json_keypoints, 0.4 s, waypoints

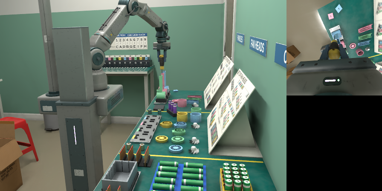R 594 -295 1053, 1 0 -100, -29 -96 0, 31. Base. Camera -1285 -549 1285, 95 20 -24, 20 -98 -4
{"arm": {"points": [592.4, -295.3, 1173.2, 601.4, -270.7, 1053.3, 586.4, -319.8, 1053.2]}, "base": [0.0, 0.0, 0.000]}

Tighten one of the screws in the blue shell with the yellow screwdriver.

{"arm": {"points": [591.9, -295.1, 1170.1, 601.6, -293.5, 1050.1, 582.2, -299.2, 1050.1]}}
